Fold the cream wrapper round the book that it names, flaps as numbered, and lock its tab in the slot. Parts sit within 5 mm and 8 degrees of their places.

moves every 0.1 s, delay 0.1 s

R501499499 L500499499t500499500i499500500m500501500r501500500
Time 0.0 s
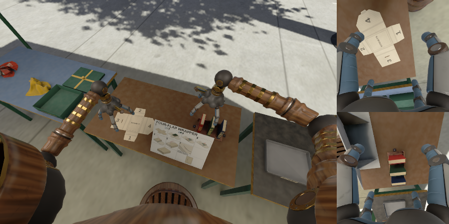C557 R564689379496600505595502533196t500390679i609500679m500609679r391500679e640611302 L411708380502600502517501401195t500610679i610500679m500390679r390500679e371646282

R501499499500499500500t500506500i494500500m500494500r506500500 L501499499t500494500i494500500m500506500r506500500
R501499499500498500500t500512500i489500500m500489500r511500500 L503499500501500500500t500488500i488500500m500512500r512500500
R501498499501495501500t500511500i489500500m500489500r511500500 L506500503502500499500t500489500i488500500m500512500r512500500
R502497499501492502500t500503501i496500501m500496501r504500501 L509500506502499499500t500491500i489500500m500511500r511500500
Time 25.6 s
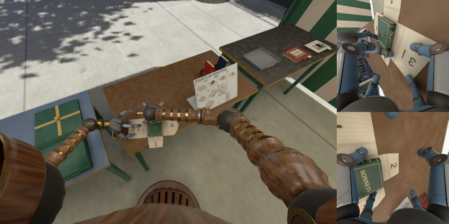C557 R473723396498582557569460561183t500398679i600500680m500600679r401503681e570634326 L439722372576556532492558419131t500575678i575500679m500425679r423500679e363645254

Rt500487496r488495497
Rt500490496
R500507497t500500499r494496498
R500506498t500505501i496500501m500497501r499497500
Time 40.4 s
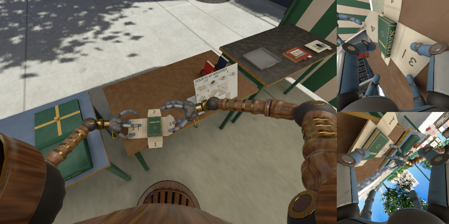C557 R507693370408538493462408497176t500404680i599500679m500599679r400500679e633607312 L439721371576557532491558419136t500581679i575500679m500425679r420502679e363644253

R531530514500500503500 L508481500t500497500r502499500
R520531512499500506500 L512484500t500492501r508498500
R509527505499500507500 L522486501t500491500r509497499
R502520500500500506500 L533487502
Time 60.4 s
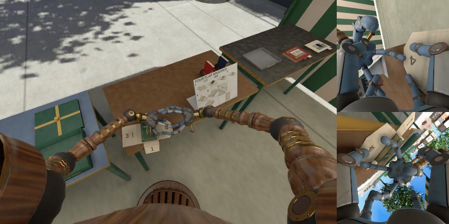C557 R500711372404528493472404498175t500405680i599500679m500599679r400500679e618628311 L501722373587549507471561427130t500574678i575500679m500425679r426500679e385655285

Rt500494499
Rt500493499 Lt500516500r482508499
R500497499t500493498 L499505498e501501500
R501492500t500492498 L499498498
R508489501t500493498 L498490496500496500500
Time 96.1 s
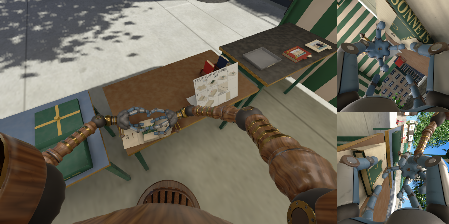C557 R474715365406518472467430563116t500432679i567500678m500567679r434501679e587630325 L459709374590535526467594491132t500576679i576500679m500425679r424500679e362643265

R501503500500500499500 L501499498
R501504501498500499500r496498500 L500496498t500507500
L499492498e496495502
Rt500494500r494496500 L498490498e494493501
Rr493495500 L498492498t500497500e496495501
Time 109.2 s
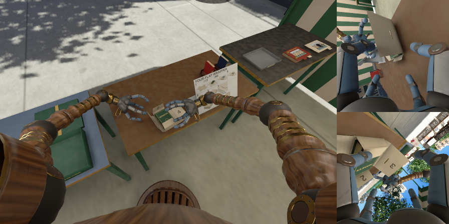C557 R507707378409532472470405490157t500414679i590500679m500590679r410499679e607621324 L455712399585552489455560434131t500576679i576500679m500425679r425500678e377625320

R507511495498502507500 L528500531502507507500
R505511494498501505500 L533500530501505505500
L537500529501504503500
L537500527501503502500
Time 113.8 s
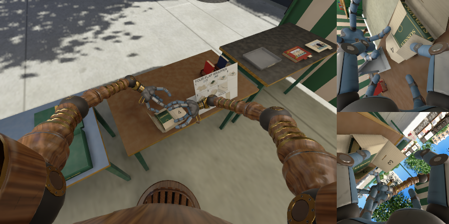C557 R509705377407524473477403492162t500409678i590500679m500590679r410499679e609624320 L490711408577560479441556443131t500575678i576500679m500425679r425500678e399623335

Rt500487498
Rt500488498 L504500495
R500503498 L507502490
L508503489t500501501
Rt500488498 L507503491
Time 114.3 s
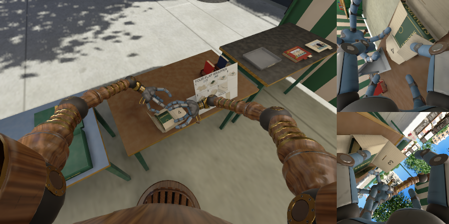C557 R509705377407524473477403492161t500409679i590500679m500590679r410499679e608624320 L492712406577560480440556443131t500576678i576500679m500425679r425500678e398624334

R500502498t500489498 L506504492
L504506494
Rt500490498 L503506496
L502506497
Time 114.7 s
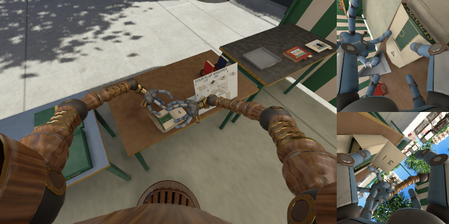C557 R509705377407524473477403493161t500409679i590500679m500590679r410499679e608624320 L494714404577560479440556443131t500576679i576500679m500425679r425500678e398626333

R499502498 L501505497
Rt500491498 L501504498
L501504499
Rt500492498 Lt500504500
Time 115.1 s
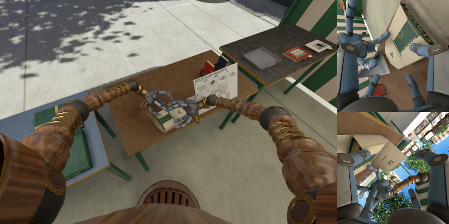C557 R509705377407525473477403493161t500409678i590500679m500590679r410499679e608624320 L494716403577561479440556442128t500573679i576500679m500425679r425500678e399627334

Lt500505500
Rt500492499 Lt500506500
R500502498t500492499
Rt500493499 Lt500507500
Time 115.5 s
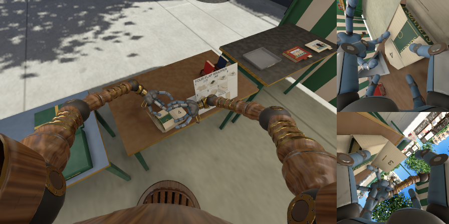C557 R509705377407525473477403493160t500410678i590500679m500590679r410499679e608624320 L494716404576561478440555442129t500573678i576500679m500425679r425500678e400626334

hold
R498502497 L500502498t500508501
R496501495t500493500 L498502497502501499500t500508501
R491501491499501500500 L495502494502503499500t500509501
R486501487499503501500 L492502491502505499500
R480501482500504501500t500493499e505504494 L488503488502507500500t500511500e502498502
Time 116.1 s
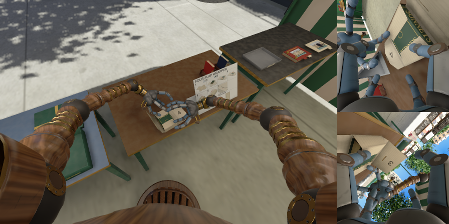C557 R506705375407525474476403493160t500410679i590500679m500590679r410499679e610624318 L493716402576561477438555444128t500572679i576500679m500425679r425500678e399626333

R475501479500504501500e505505493 L485503486502509500500e501496503
R472501478500504501500 L483503484502510500500t500512500
R472501478499504501500 L482503484501510500500t500513500
R472501478499504501500 L482503484501510500500
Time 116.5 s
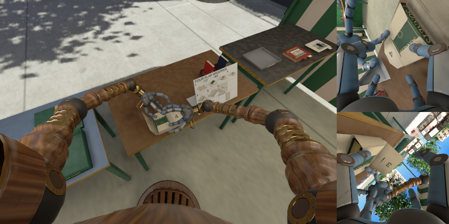C557 R496705367405525480476403494160t500410679i590500679m500590679r410499679e614625315 L486716397572562468431555453128t500573679i576500679m500425679r425500678e397624334

R472501478500505500500t500494499 L482503483502510500500t500514500
R472501478500505500500 L482503483502510500500
R473501478499504501500 L482503483501509500500t500515500
R476501480499504501500 L484503485501508499500t500515500e500498501
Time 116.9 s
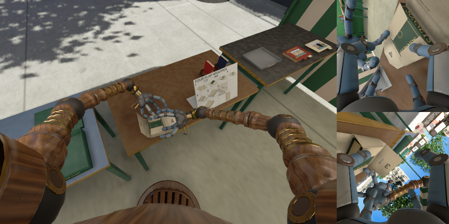C557 R484705359404525486476403496160t500410679i590500679m500590679r410499679e615629311 L478716390566563458425554463129t500573679i576500679m500425679r425500678e394623334

R480501484 L487503487502508499500t500515500
R486501488500502500500 L491504490502506500500t500515499
R491502493500502500500 L494504493t500516499
R496501496t500495500 L497504496501502499500
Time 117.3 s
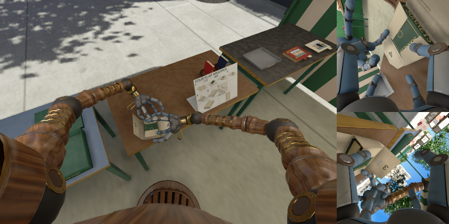C557 R477705354404525490476403497160t500410679i590500679m500590679r410499679e615631310 L474716386561564453421554470129t500574679i576500679m500425679r425500678e393622334

Lt500516500
R499501498
Lt500516500
Rt500494499 L498504498
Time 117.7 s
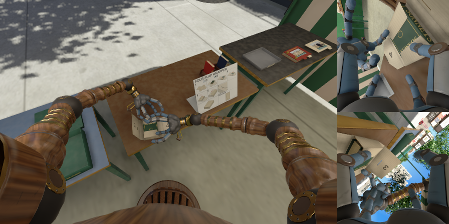C557 R476705353404525491476403497160t500411679i590500679m500590679r410499679e615631309 L473716385560564452421553471130t500575679i576500679m500425679r425500678e394621334

hold
R499501499499500501500
R501501502495500502500 L498503499500501496500
R502501506491501503500 L497503499498502493500
R501501510487502502500 L497503500497502492500t500515499
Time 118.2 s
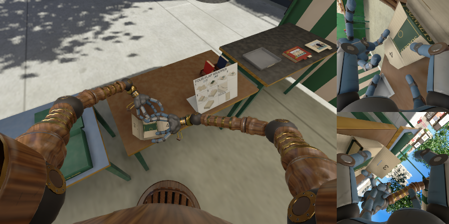C557 R476705355403522490478403504160t500410679i590500679m500590679r410499679e614632310 L473715386562560450422555470131t500575679i576500679m500425679r425500678e396623335

R500502512483501501500t500494499 L498503500496502492500t500514499
R499503513482501500500t500495498
R498504513482502498500
R498505512482502498500 L499503497t500512500
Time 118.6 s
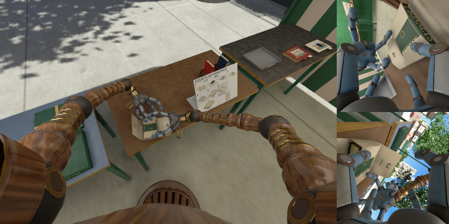C557 R476706360403519486478407530160t500410678i590500679m500590679r410499679e608630315 L473715386564554446425558468132t500576678i576500679m500425679r425500678e402624336

R498506511483501498500 L499503497502500497500
R498508511483501497500 Lt500512500
R498509511483502497500t500495500
R499509510484502497500 Lt500511500
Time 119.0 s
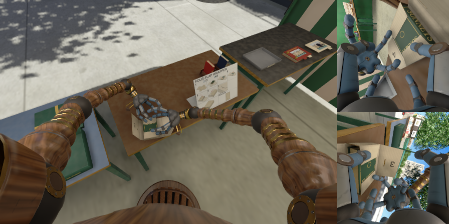C557 R476709366403519483475419554160t500411678i590500679m500590679r410499679e600628321 L473715386565554446425559469131t500576678i576500679m500425679r425500678e402625336

R499509508486502497500
R499507505490502498500
R500505502494502499500 Lt500510500
R500503500
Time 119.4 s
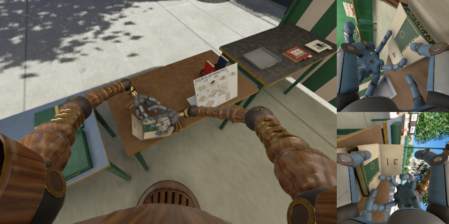C557 R476711369403519482474431567160t500410678i590500679m500590679r411501679e595628323 L473715386565554446425559469131t500576678i576500679m500425679r425500678e402624336

Rt500495500
hold
Lt500510500
Rr498497499 Lt500509500
Rr497497499
hold
R499503499500501500500r497497500 L500498498
Rr496496500 L499493500
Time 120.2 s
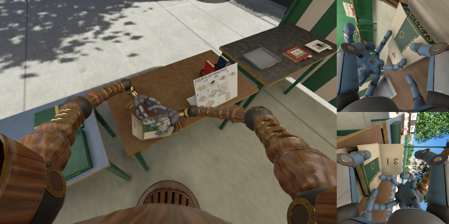C557 R476711369403519482474431568160t500410679i590500679m500590679r412501679e595628324 L472715386565554446425559469131t500575678i576500679m500425679r425500678e402624336

R500503499500501500500 L491493513505499503500
Rr494495499 L481495528509498509500t500501500e500481513
L473497531508497510500t500497500e501480513
Rr493494499 L470498527506495508500t500493500e500487509
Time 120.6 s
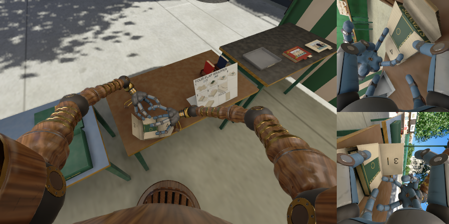C557 R476712369403519483474432569161t500410679i590500679m500590679r413502679e595628323 L467713394561563452421555472138t500583679i576500679m500425679r425500678e399618339

Rt500496500 L463500519503493504500e497495501
Rt500496499r492493498 L455499514501490500500t500496500e495500497
Rr491493498 L451500508499487496500e493505493
L450500505498485495500
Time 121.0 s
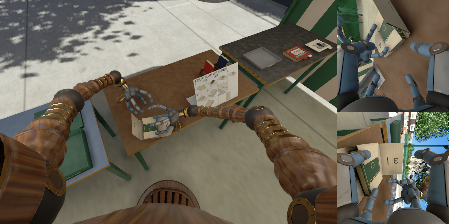C557 R476712369403519483474432569161t500410679i590500679m500590679r413502679e595628323 L449714403564566462423553464132t500576679i576500679m500425679r425500678e394617337

Rt500497500r490493498 L456501500497486495500
L466500495498488495500
Rr489492498 L473500485498489494500
L474499476498489494500e466511469
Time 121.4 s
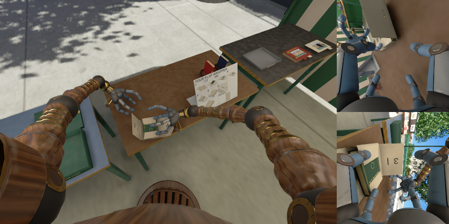C557 R476711369403519482474432568160t500410679i590500679m500590679r413501679e596628323 L431714403576559474437557447132t500576679i576500679m500425679r425500678e385622328

Rr488492498 L477500469498489493500e462509462
L482500465499490493500e464511456
Rt500497499r488492498 L489500464499489493500e467512452
Rr487492498 L497499464499489494500e469508450
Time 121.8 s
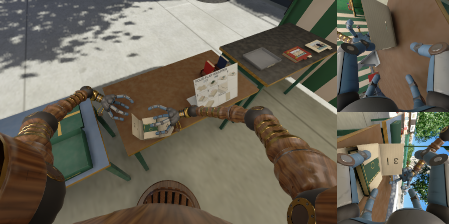C557 R476711369403519483474431568160t500410679i590500679m500590679r412501679e596628323 L423714391585551486453561437132t500576679i576500679m500425679r425500678e367626307

L503499463499489494500e473508448
L507499461499488494500e479512443
R500504499499500500500r486492497 L511500460500488495500e485515439
L514499462500489495500e491515441
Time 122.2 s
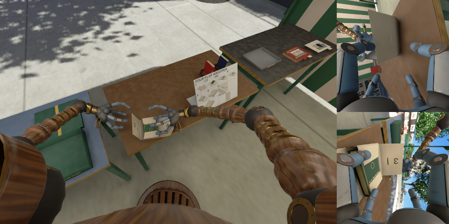C557 R476711370403519483474431568160t500410679i590500679m500590679r412501679e596628324 L424714375590543502471564429132t500576679i576500679m500425679r425500678e356630280

Rt500497500r485491497 L520499469500491496500e497513453
L526500478500493497500e502511466
L536501487500495498500e506511482
Rr485491497 L541501495500497498500e508511494
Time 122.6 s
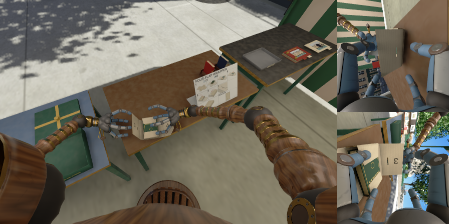C557 R476711370403519483474431568160t500410679i590500679m500590679r412500679e595628324 L434714364591539515484565426132t500576679i576500679m500425679r425500678e355636264

Rr484491497 L534500500501499498500e509510502
Rr484491496 L524499502501500498500
L518494502501500497500
Rr483491496 L517490502501500496500
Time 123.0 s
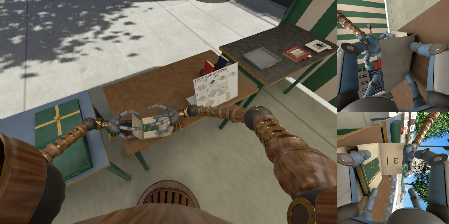C557 R476711370403519483474431568160t500410679i590500679m500590679r412501679e595628324 L447713364592536517488566426132t500576679i576500679m500425679r425500678e358639264

L518490502501500496500
L519492503501500495500
Rr482490496 L518496503501500494500e512511506
L516500502501500494500
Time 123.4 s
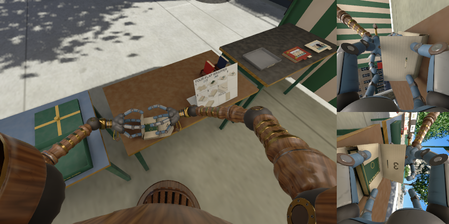C557 R476711370403519483474431568160t500410679i590500679m500590679r412501679e595628324 L455710366594529517493568427132t500576679i576500679m500425679r424500678e362643264

L511502501501500494500
Rr482490496 L508503500501500495500
L506503500501500496500
Rr481490496 L505503500
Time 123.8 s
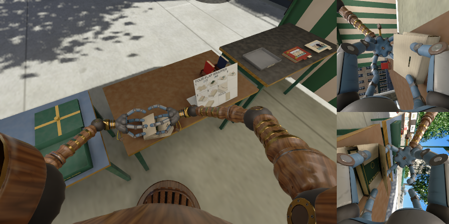C557 R476711370403519483474431567160t500410679i590500679m500590679r411500679e595628324 L459710366596521517498569428131t500575678i576500679m500425679r424500678e368648265

L503502500t500501501
Rr481490495
hold
Rt500498500
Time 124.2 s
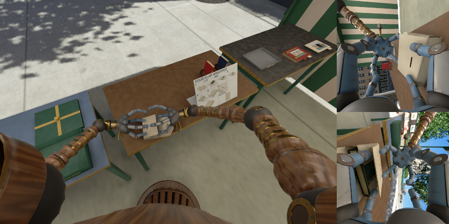C557 R476711370403519483474431567160t500410679i590500679m500590679r410501679e595628324 L459711367597520517498569428130t500575679i576500679m500425679r424500678e368648265

hold
Rr482489495
R501504497 Lt500502500
R501503496499500500500 L501499499
R501501496 L501498499
R501499496499501500500 L500498499
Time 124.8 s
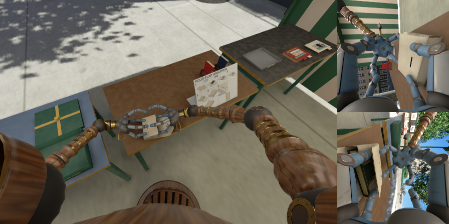C557 R476711370403519482474430566160t500410679i590500679m500590679r409500678e596628324 L459711366597520517498569428131t500575679i576500679m500425679r424500678e368648265

R502497497r485490496
R503495498r487491497 L500499499
R504495500t500501500r490493498
R506497501r494495498 Lt500502499
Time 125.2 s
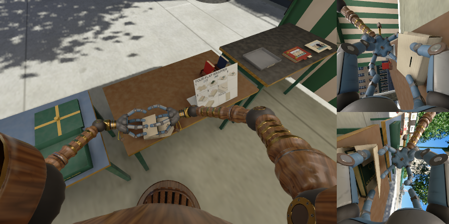C557 R476709369403518483475430566162t500408679i590500679m500590679r401495677e598627323 L459711366597520517499569428131t500575679i576500679m500425679r424500678e368648264

R508498501t500502500r497495499
R508499501499500499500r499496499 Lt500503499
R507499500r501497500 Lt500503500
R505499500r503502500
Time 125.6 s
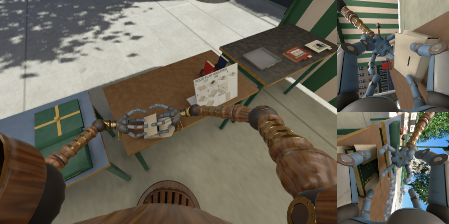C557 R478708370403519483474430567160t500410679i590500679m500590679r401492677e600626323 L459711366597520517499569428131t500575678i576500679m500425679r424500678e368648264

Rr504503501
Rr504504501
Rr505505501
Rr505505501
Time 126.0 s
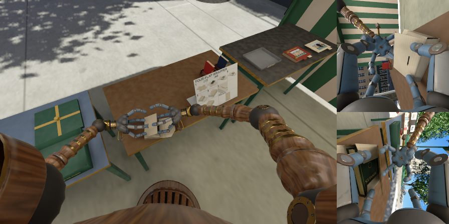C557 R479708370403519483474431567160t500410679i590500679m500590679r406496678e600626323 L459711366597520517499569428131t500576678i576500679m500425679r424500678e368648264

Lt500503501
hold
R502497498 L502500499500502500500
R505495499500501499500 L504500499500503501500
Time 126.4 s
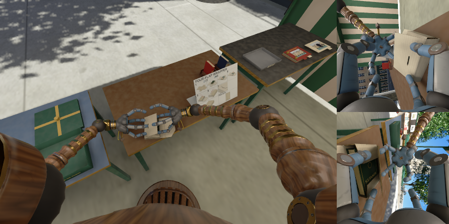C557 R479708370403519483474431567160t500410679i590500679m500590679r409500679e600625323 L459711366597520517498569428131t500576679i576500679m500425679r424500678e368648265

R514497500501504496500 L504500500500503502500
R521499499502505493500 L504500500501503502500
R517501498501504494500 L503500500501504502500
R508504498501503495500 L503500499
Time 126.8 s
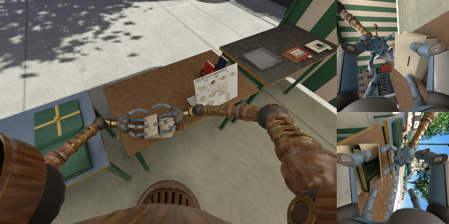C557 R485708370404526488473432568160t500410679i590500679m500590679r410500679e610620322 L460711366597522511493569428131t500576679i576500679m500425679r424500678e367647269

R502509498501502494500 L502500499500502501500
R500512498501502493500
R499514499500501493500
R499514499500500494500
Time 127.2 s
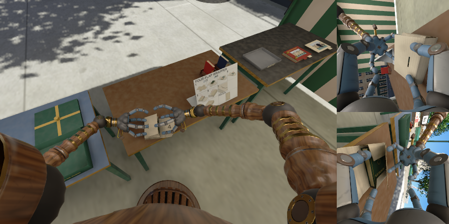C557 R486713369407535492469434568160t500410679i590500679m500590679r410500679e609618323 L461711366597523508490568428131t500576679i576500679m500425679r424500678e367646271

R499512499501500495500 Lt500503499
R499509498
R500507499
R501506499
